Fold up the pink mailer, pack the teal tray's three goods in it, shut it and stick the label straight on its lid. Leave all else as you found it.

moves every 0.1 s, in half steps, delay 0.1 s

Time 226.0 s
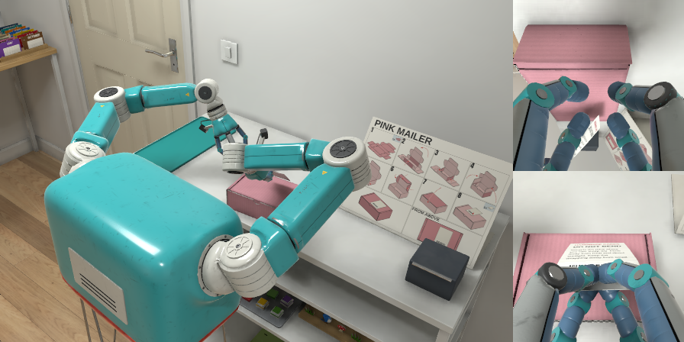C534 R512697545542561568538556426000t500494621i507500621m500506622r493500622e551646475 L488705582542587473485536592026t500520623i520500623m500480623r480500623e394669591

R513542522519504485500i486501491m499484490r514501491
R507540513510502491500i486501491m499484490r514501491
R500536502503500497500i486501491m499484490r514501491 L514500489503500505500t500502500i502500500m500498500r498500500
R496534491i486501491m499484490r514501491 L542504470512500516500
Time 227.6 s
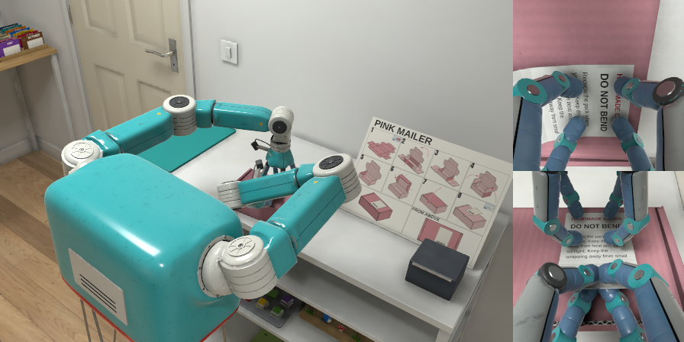C534 R512718544547550572541560431000t500493621i507500621m500506622r493500622e548660482 L521719561500600500477500597038t500526623i526500622m500475622r474500623e448665568

R498496498t500499500i501500500m500501500r499500500 L498522498
Rt500498500i502500500m500503500r498500500
Rt500496499i503500499m500504499r497500499 Lm500497502r499500501
Rt500494500i505500500m500507499r494500500 Lt500501501i502500502
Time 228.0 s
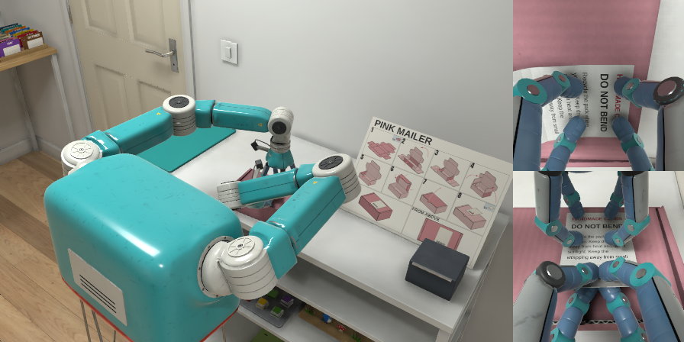C534 R512718544547550572541560431004t500491622i509500622m500509623r490500623e548660483 L521719561500600501477499597038t500526623i526500622m500475622r474500623e448665568

Rt500494501i506500501m500508500r493500500
Rm500508500r493500500 Lm500496502
Rt500497501i503500501m500508500r496500501
Rr499500501
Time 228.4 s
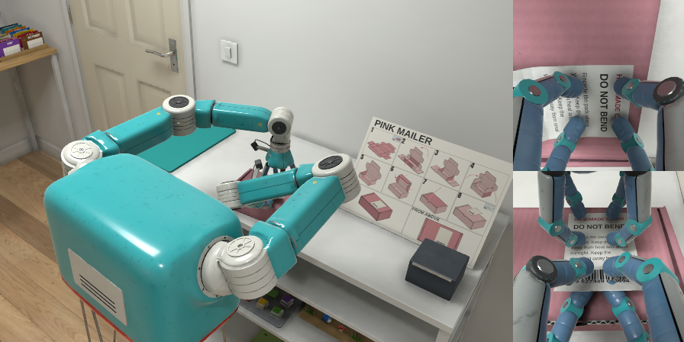C534 R511718544547550573541560432016t500485622i515500623m500515623r483500622e548660483 L521719561500600501477499597038t500526623i525500623m500475623r474500623e448665568

Rm500506501 Li503500501m500496501r498500501
Ri501500500
R500498492 Lm500495501
R496498484 Lt500502502i504500502
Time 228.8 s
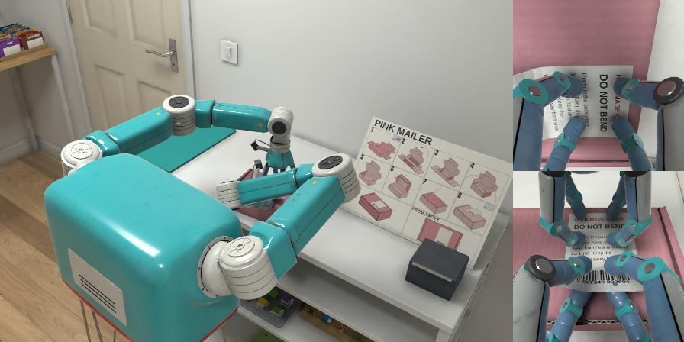C534 R511718544547550573541561432021t500483623i516500623m500518623r483500623e548660483 L521719561500600501477499597038t500526623i525500623m500474623r474500623e448665568

R491498477m500503501 Lr498500502
R487498472m500501500e491492506 Lt500503502
R483498469r502500499e484478510 Lt500504502i504500501r497500502
R477496464m500499498e474470514 Lt500505502
